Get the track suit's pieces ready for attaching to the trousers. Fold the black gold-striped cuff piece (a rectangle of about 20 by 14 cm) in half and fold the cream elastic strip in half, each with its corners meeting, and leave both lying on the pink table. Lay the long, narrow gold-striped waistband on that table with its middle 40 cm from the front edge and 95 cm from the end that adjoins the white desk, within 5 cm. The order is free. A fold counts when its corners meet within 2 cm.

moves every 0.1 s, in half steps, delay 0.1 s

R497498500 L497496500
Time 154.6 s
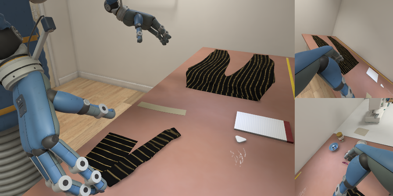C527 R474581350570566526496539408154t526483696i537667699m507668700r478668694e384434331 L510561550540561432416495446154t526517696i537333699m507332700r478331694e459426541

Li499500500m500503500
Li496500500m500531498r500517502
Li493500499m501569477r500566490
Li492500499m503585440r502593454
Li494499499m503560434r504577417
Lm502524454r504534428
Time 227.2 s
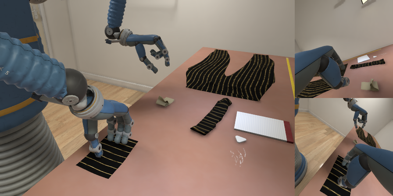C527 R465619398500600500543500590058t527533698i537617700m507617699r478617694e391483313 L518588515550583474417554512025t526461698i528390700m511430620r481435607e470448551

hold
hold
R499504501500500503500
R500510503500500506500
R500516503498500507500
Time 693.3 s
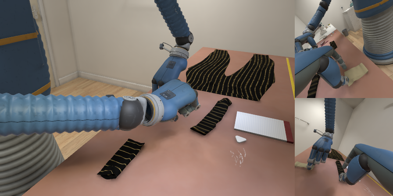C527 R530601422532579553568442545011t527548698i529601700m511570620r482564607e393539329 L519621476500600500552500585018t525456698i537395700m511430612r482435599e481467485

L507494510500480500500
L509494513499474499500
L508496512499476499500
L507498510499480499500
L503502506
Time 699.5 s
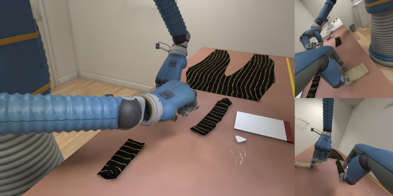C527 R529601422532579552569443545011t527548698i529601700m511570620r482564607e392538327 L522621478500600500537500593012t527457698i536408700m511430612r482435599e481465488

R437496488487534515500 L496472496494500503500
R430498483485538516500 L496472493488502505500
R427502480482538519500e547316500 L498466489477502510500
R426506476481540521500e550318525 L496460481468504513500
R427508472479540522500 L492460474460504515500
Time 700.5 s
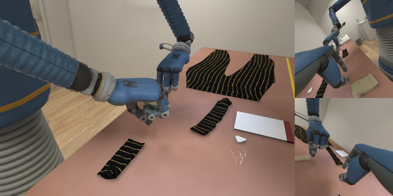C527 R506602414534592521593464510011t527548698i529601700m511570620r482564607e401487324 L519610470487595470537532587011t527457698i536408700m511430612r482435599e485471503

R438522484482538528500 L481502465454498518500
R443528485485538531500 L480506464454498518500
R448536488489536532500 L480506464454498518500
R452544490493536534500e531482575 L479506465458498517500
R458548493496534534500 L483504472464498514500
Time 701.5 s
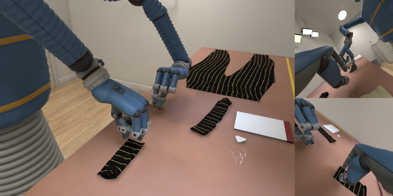C527 R487616407503600501595497468011t527548698i529601700m511570620r482564607e411474348 L513610458471567432527574562011t527456698i536408700m511430612r482435599e488503516

R496502501500502503500
hold
hold
hold
hold
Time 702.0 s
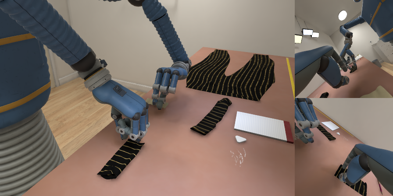C527 R486618407500600501594500465011t527548698i529601700m511570620r482564607e412474349 L513610458471567432526574562011t527456698i536408700m511430612r482435599e488503516

hold
hold
R496498498
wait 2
R497502500499502499500t500506500i500497501
R497506503499504496500
R497508503497506494500i501496500
R496510504497508491500t500503499i501496499r500500499
R494508503t499500500i500498500r500500499
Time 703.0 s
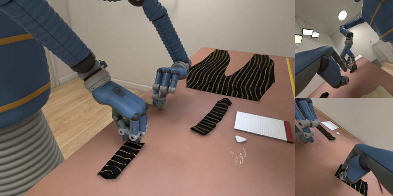C527 R486619408502600500593498464004t527554698i529597700m511570619r482564607e413475350 L513610458471567432526574562011t527456698i536408700m511430612r482435599e488503516

R496506501497506494500r500501500
Rt500499500r500500501
R497500500
hold
hold
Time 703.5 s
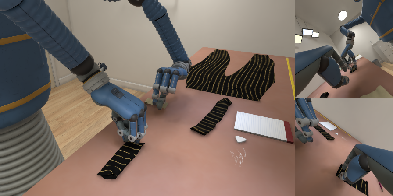C527 R486620408505600498592495461003t526554698i529596700m511570619r482565607e414478352 L513610458471567432526574562011t527456698i536408700m511430612r482435599e488503516

hold
R504500502500500497500
R511504503499500496500
R511506503
R508508503
R503508500
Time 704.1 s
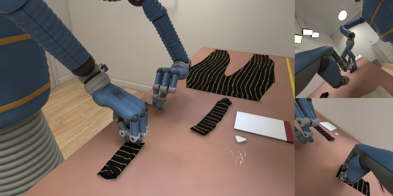C527 R487621408506600498592494461003t526554698i529596700m511570619r482565607e414479353 L513610458471567432526574562011t527456698i536408700m511430612r482435599e488503516

R500508500
R499506499
hold
hold
hold
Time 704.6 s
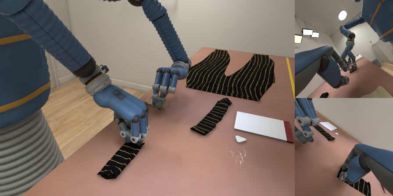C527 R488622409506600498592493461003t526554698i529596700m511570619r482565607e414480354 L513610458471567432526574562011t527456698i536408700m511430612r482435599e488503516

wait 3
Rt501500501
hold
R499506499500500500500
R499508499501500504500
Rt501500500
hold
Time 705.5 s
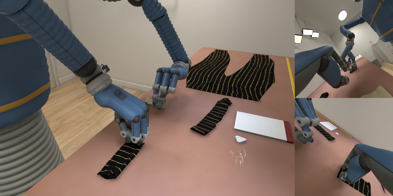C527 R488622409505600499592495461003t526554698i529596700m511570619r482565607e414480353 L513610458471567432526574562011t527456698i536408700m511430612r482435599e488504516

hold
hold
R497506497501500501500
R499506499503500503500
Rt502500500
R499506499
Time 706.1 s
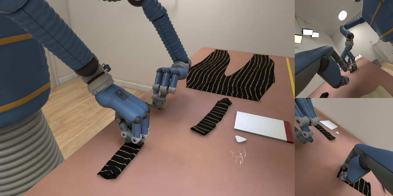C527 R488622409502600500592498461003t526554698i529596700m511570619r482565607e414479353 L513610458471567432526574562011t527456698i536408700m511430612r482435599e488504516

R496506498500500500500
hold
Ri500501500
hold
Rt500505500i500496500
Rt500506500
Ri501495500
Rt500506500i501494500
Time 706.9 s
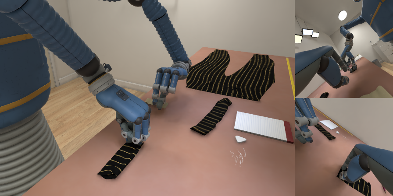C527 R489622408502600500592499461001t527555698i529594700m511570619r482565607e414479352 L513610458471567432526574562011t527456698i536408700m511430612r482435599e488504516

Rt500506500i501494500
Rt500507500i501494500
Rt500507499i501493499
Rt500508499i501493499
Rt500507498r500500499
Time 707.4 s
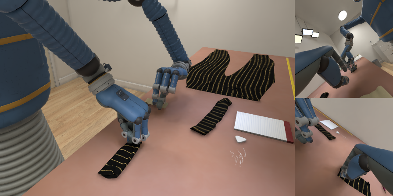C527 R488622409501600501592499461000t526562699i531585701m511570619r482565607e414479352 L513610458471567432526574562011t527456698i536408700m511430612r482435599e488504516

Rt501512496i501491497m500500496r500500496
Rt502517494i502486495m500499495r500500495
R497506497t502519494i502486495m500499495r500500495
Rm500500495r500500495
Rm500500495r500500495
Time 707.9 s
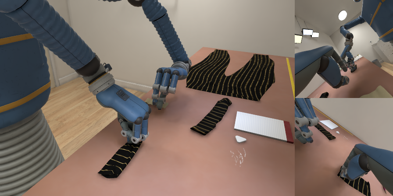C527 R488622409501600501592499461000t526562699i531581699m511570615r482565602e414479352 L513610458471567432526574562011t527456698i536408700m511430612r482435599e488504516

Rm500500495r500501495
Rm500500495r500501496
Rm500500495r500501496
Rm500500495r500501496
Rm500501496
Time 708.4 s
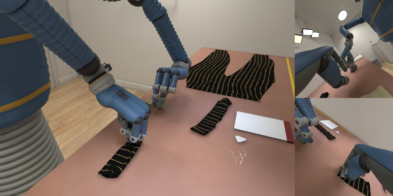C527 R489622409501600501592499461000t526562699i531581699m511570606r482566594e414479352 L513610458471567432526574562011t527456698i536408700m511430612r482435599e488504516

Rm500501497r500502497
Rm500502498
Rr500502499
hold
R494502497
hold
R494498497
hold
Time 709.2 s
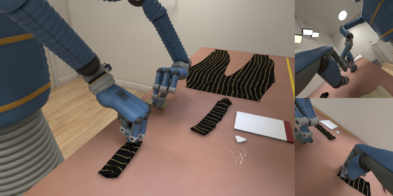C527 R488622409501600501592499461000t526562699i531581699m511572601r482569590e414479352 L513610458471567432526574562011t527456698i536408700m511430612r482435599e488504516

R496494498
R496492498
R496490498
R497488500
R497486500
R497486500e500502500
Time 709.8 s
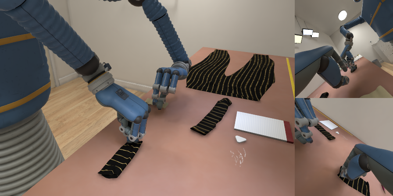C527 R488621408502600500592499461000t526562699i531581699m511572601r482569590e414478352 L513610458471567432526574562011t527456698i536408700m511430612r482435599e488503516

R499486499e500502500
R497488497e501506501
Re501506501
R496494498
Rt501504499i500503501m500499503r500499502
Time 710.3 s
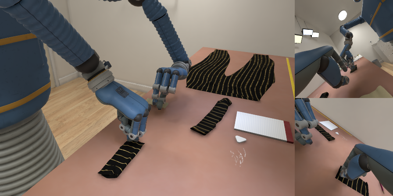C527 R488620408502600500592499461000t526562699i531581699m511572601r482569590e413477352 L513610458471567432526574562011t527456698i536408700m511430612r482435599e488503516

Rm500498509r500497508
Rm500498512r500497510
Rm500499511r500498510
Rm500500508r500499507
Ri500502500r500499505
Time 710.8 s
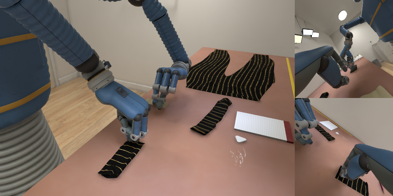C527 R488620408502600500592499461000t526562699i531583700m511570615r482565602e413477352 L513610458471567432526574562011t527456698i536408700m511430612r482435599e488503516

Rt501503499m500500503
Rr500500502
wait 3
Ri499504501m500501501
Rt500503499
hold
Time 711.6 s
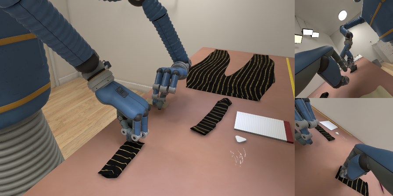C527 R488620408502600500592499461000t526561699i531582700m511570619r482565606e413477352 L513610458471567432526574562011t527456698i536408700m511430612r482435599e488503516

hold
hold
Rt501503499
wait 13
Ri500504501
hold
Ri500503500
Ri500502500m500500499
hold
Ri499504501
Rt500503499
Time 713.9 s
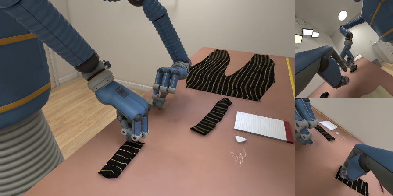C527 R488620408502600500592499461000t526561699i532582700m511570619r482565606e413477352 L513610458471567432526574562011t527456698i536408700m511430612r482435599e488503516

hold
Ri500503500
hold
Rr500500499
hold
Ri500505501
hold
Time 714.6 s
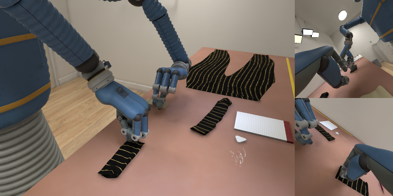C527 R488620408502600500592499461000t525560699i532582700m511570619r482565605e413477352 L513610458471567432526574562011t527456698i536408700m511430612r482435599e488503516

hold
Rt500503499
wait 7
Lt507497500i500492502m500500501
Lt543479496i502455503m499504523r500503510
Lt574448477i506407488m496464574r498494552
Lt572422451i508392466m495380580r493433590
Lt532411433i508418458m498331523r489346554
Lt491429443m501366472r490345499
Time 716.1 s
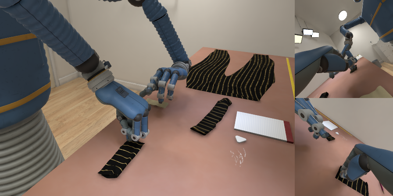C527 R488620408502600500592499461000t525560699i532582700m511570619r482565605e413477352 L513610458471567432526574561040t612392664i543301681m506352703r478401681e488504516

Lt485462467r495407463
Rt500502499 Lt493490492i498503503m501488488
Lt500513510i491531525m499532522r500509507
Lt489535521i485582542m499607533r503578534
Rt500504498m500500499r500500499 Lt470555518i488624531m501656484r509644503
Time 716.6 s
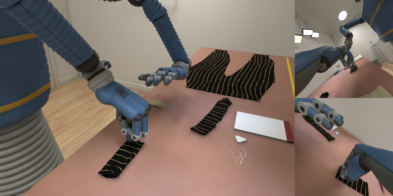C527 R488620408502600500592499461000t525560698i532582700m511570619r482565605e413477352 L513610458471567431526574561041t601343624i543287671m508266672r470274660e488504516

Rm500499498 Lt451566501i495602511m504627428r511639440
Ri500504500m500499497r500500498 Lt454554492i501557496m500559428r507577423
Rt501505499i500503500m500500496r500501497 Lt471530489i501514497m501509468
Rm500500496r500501496 Lt486509491i500505499m501501491r501502488
Ri500504500m500500496r500501496 Lt495504495r501500491
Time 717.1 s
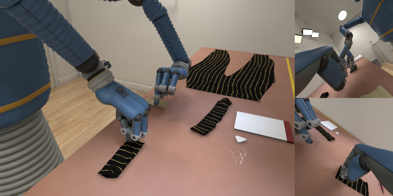C527 R488620408502600500592499461000t525560698i532581700m511570615r482565602e413477352 L513610458471567432527574562000t541425632i531415701m510429624r481436614e488503516

R497496497t500503499i500506501m500500498r500500498 L492498491t497504498r500499493
R495494494504500499500t500496499i499513502m500500502r500499502 L482502478503498500500t498503499i500504499
R493492490507500496500t500489499i499520501m500500506r500499506 L472506458504496499500i501505499e501494486
R491490484512500495500t500487500i499514500m500500507r500499506 L460510439509496497500i501505498e501478472
R487490480514500492500t500491500i497513499 L453512426510494496500
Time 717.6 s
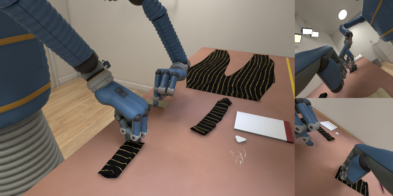C527 R488619408502600502592499461002t525553697i532593702m511570617r482565604e413477351 L511611454472568432526574563000t537429629i531420699m510430620r481435607e488502515

R487492480516500491500t500497500i497506499 L448514420510494496500
R485498478516500491500t500501500i498503500 L448514417510494496500i500499500
R487502480514500492500t501502501 L446516419510494496500
R487506480513500493500 L448516417510494496500
R488506481513500493500 L446516419510494496500
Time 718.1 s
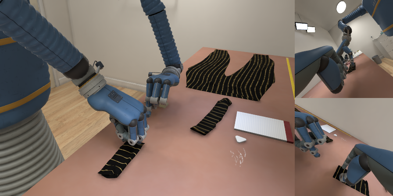C527 R486619405508599511592497461011t526549698i529601701m511570620r482564606e409478340 L502615439476573435525569568000t537430629i532423698m510430620r481435607e488494507

R488506484512500495500t500501500 L451514423509494495500
R488506484509500495500 L456512435507496496500
R491504487507500496500t500501500 L466508452506498497500
hold
hold
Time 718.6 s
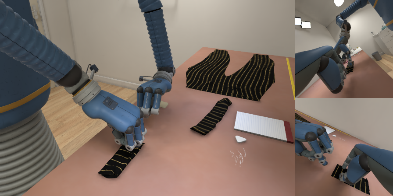C527 R485620402511598517592496461009t526550698i529601701m511570620r482564606e406482333 L495618428480576438524565572000t537430629i532423698m510430620r481435607e487489499

hold
hold
R499502499
R499508499501500501500
R499512499
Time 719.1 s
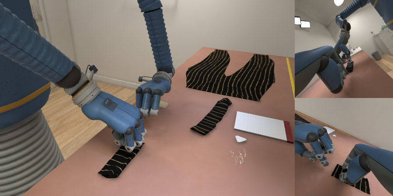C527 R485620402511598518592497461009t526551698i529601701m511570620r482564606e405483331 L494619426480577439524564573000t537430629i532423698m510430620r481435607e487489498

R497512500
R497510500
R497508500i500499500
Rt500501500
hold
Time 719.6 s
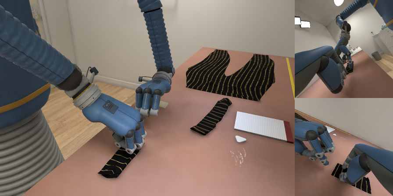C527 R485622402510598519592498461008t526551698i529601701m511570620r482564606e405484332 L494618426480577439524564573000t537430629i532423698m510430620r481435607e487489498

hold
Ri500499499 L497498497
Rt501500500i500498499
R499506499500500500500 Lt500499500
R499508499501500504500i499500500 L497496500
Rt501504499i500497499m500500498r500500499
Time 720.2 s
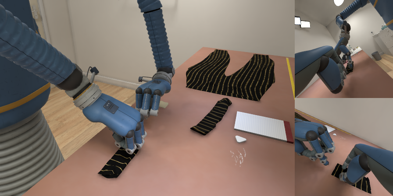C527 R485623402509598519592499461007t526551698i529598700m511570620r482564606e405484332 L494619426480577439524564573000t537430629i532423698m510430620r481435607e487489497

R499506499t501507499i501494499m500499495r500500495 Lt500499500
Rt501509498i501493498m500499495
Ri501495499m500499495r500500495
Rt500505499m500500495r500500495
Rt499501500i499502501m500500495 Lt500499500
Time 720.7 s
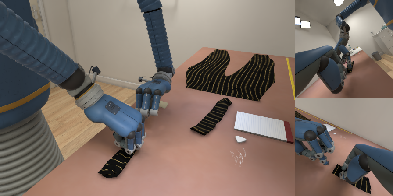C527 R485623402507598520592501461000t528558696i530591698m511569614r482565600e406483332 L494619426480577439524564573000t537431629i532423698m510430620r481435607e487489497

Rt499499501i499503501m500500495r500501496
Rt499498501i499504501m500501496r500502497
R499504499500500500500m500501499r500502500
R499504499501500501500m500501503r500500503
Rt499498501m500500505r500499504
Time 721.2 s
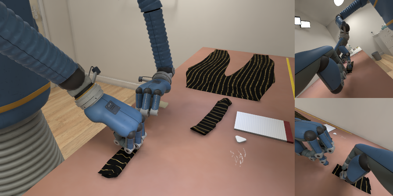C527 R485623402507598520592501461000t527557697i530593699m511570608r482566596e406483332 L494619426480577439524564573000t537431629i532424698m510430620r481435607e487489498

Rt499498501i499502501m500500505r500499504
Rm500500504r500499504
Rm500500503
Rm500500503r500500503
Ri500502501
Rt499500500i500501501
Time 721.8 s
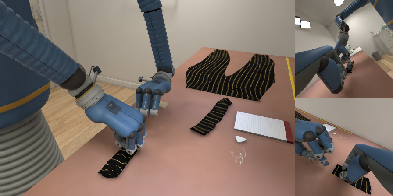C527 R486623402507598520592502461000t527557698i529593699m511570615r482565602e406483332 L494619426480577439524564573000t537431629i532424698m510430620r481435607e487489497

Rt500504499i501497499m500500499r500500499
R494506500t500509498i501492498m500500495r500500496
Rt500512497i501490497r500500495
Rm500500495r500500495
Rt500508497i501494498m500500495r500501496
Rm500500495r500501496
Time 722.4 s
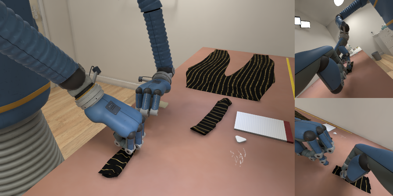C527 R485623402506598520592502461000t527562697i530587698m511570611r482565598e406483332 L494619426480577439524564573000t537431629i532424698m510430620r481435607e487489497

Rm500500495r500501496
Rm500500495r500501496
Rm500501496r500501496
Rm500501497r500502497
Rm500501498
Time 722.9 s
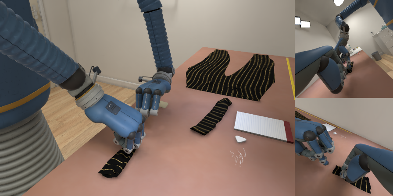C527 R485623402506598520592502461000t528561696i531587698m511571603r482567592e406483332 L494619426480577439524564573000t537431629i532424698m510430620r481435607e487489497

hold
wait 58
L512496492
L526496484
L539496477
L541496476
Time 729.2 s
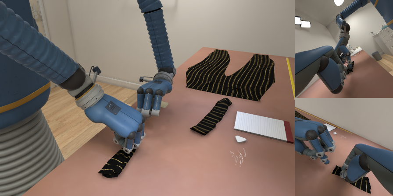C527 R485623402506598520592502461000t527561696i531587698m511572601r482569590e406483332 L496618425480576439524564573000t537431629i532424698m510430620r481435607e487490497

L529496481
hold
hold
hold
L499496499
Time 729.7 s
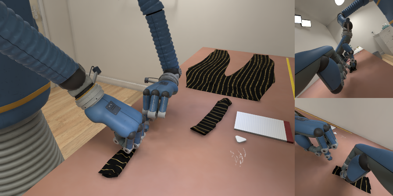C527 R485623402506598520592502461000t527561696i531587698m511572601r482569590e406483332 L501619422479577439524564573000t537431629i532424698m510430620r481435607e486492495

hold
hold
hold
hold
hold
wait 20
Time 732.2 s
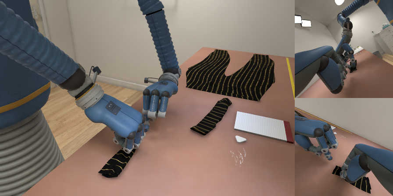C527 R485623402506598520592502461000t527561696i531587698m511572601r482569590e406483332 L501618422480577439524564573000t537431629i532424698m510430620r481435607e486492495

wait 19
L483498497500498500500e503510506
L469498493497496500500
L452500490496496501500
L445500488494494500500
L445502485496496501500
L451504483496496501500
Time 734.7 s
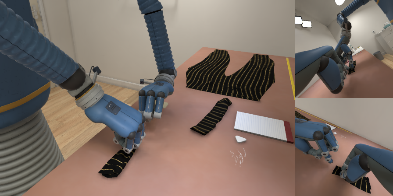C527 R485623402506598520592502461000t527561696i531587698m511572601r482569590e406483332 L496619421481576437522565572000t537431629i532424698m510430620r481435607e487491497

L461506479
L471506475
L476506474
L481506474
L485504481
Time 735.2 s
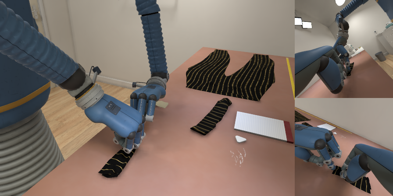C527 R485623402506598520592502461000t527561696i531587698m511572601r482569590e406483332 L489620417482574435520567571000t537431629i532424698m510430620r481435607e487492496

hold
hold
hold
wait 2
L500500497
L502502496
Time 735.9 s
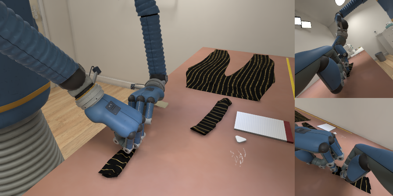C527 R485623402506598520592502461000t527561696i531587698m511572601r482569590e406483332 L488621415482574436520567571000t537431629i532424698m510430620r481435607e486493494

L502506496
L500506494
L499506496
L497506497
L499504499
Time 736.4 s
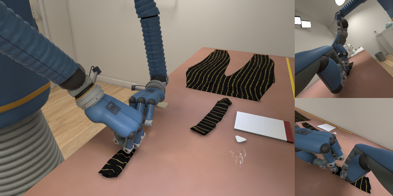C527 R485623402506598520592502461000t527561696i531587698m511572601r482569590e406483332 L488623414481574436521567571000t537431629i532424698m510430620r481435607e486494493

L499504499
hold
hold
hold
hold
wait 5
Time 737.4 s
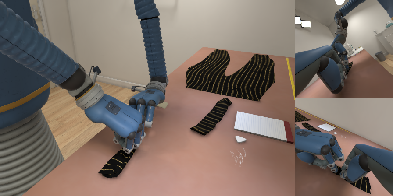C527 R485623402506598520592502461000t527561696i531587698m511572601r482569590e406483332 L488624414482574436520567571000t537431629i532424698m510430620r481435607e486495493

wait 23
L497498500
hold
L497500500
L497502500
hold
L497502500i499498501
L497504500
hold
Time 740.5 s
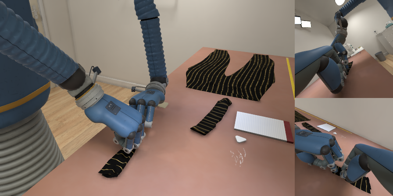C527 R485623402506598520592502461000t527561696i531587698m511572601r482569590e406483332 L488624414482574435520567571000t537431629i532423698m510430620r481435607e486496493

L497506500i500499500
Li500501500
R497496500500500500500 L497496500
hold
hold
